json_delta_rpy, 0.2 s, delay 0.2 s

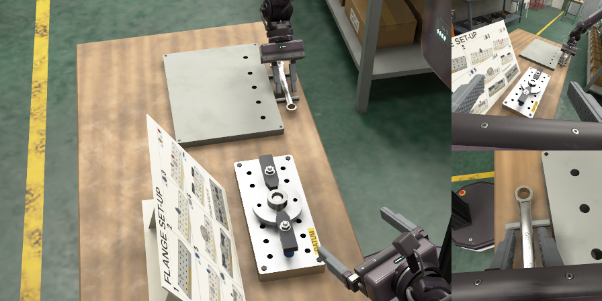R 261 -442 3, 17 66 -73, 97 -25 0, 29. L 491 270 340, 11 -95 -28, -98 -15 13, 110. Base. Camera 901 826 1208, -24 -66 -71, -93 38 -4

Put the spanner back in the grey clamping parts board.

{"right": {"position": {"x": -7.5, "y": 1.5, "z": 32.8}, "grip": 0.55}}
